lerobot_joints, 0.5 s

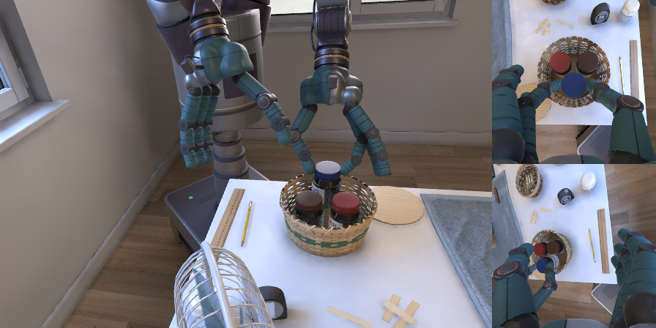R joints 67 58 67 134 58 -65 42, 632 -310 246, 48 -9 -87, -75 -55 -36, 196, tips 0 -114 233, 37 111 235, 0 111 235, -37 111 235. L joints -25 60 -16 111 143 19 -82, 721 -117 157, 41 -40 -82, -70 -71 0, 53, tips 0 43 231, 37 -125 232, 0 -39 234, -37 -124 232. Torso joints 223. Camera 1239 -660 632, -73 44 -53, 55 83 -8
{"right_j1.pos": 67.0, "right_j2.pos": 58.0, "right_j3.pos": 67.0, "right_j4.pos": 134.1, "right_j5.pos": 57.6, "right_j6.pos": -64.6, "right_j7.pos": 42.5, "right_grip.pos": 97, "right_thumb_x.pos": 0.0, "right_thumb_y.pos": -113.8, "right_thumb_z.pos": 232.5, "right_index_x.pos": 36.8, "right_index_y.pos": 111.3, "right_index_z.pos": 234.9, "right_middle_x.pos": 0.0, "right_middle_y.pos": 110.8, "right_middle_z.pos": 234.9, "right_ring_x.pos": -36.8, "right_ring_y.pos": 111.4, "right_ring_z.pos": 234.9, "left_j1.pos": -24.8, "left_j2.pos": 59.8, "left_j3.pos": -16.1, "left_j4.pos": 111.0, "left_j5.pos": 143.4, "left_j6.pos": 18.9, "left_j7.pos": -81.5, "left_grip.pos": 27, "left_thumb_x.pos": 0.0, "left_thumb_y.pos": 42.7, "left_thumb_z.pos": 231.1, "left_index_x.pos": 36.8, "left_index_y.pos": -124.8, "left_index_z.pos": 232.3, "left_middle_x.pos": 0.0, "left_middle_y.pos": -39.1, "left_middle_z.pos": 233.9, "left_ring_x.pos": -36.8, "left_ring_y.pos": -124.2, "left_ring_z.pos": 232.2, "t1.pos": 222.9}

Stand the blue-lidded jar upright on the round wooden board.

{"right_j1.pos": 68.9, "right_j2.pos": 62.8, "right_j3.pos": 70.3, "right_j4.pos": 134.2, "right_j5.pos": 56.4, "right_j6.pos": -69.1, "right_j7.pos": 60.0, "right_grip.pos": 91, "right_thumb_x.pos": 0.0, "right_thumb_y.pos": -107.7, "right_thumb_z.pos": 231.6, "right_index_x.pos": 36.9, "right_index_y.pos": 104.2, "right_index_z.pos": 234.5, "right_middle_x.pos": 0.0, "right_middle_y.pos": 102.8, "right_middle_z.pos": 234.4, "right_ring_x.pos": -36.9, "right_ring_y.pos": 104.4, "right_ring_z.pos": 234.8, "left_j1.pos": -19.5, "left_j2.pos": 48.7, "left_j3.pos": -9.4, "left_j4.pos": 113.1, "left_j5.pos": 139.2, "left_j6.pos": 9.0, "left_j7.pos": -81.7, "left_grip.pos": 19, "left_thumb_x.pos": 0.0, "left_thumb_y.pos": 21.4, "left_thumb_z.pos": 225.1, "left_index_x.pos": 36.9, "left_index_y.pos": -124.4, "left_index_z.pos": 232.5, "left_middle_x.pos": 0.0, "left_middle_y.pos": -6.8, "left_middle_z.pos": 223.4, "left_ring_x.pos": -36.9, "left_ring_y.pos": -123.8, "left_ring_z.pos": 232.4, "t1.pos": 223.3}
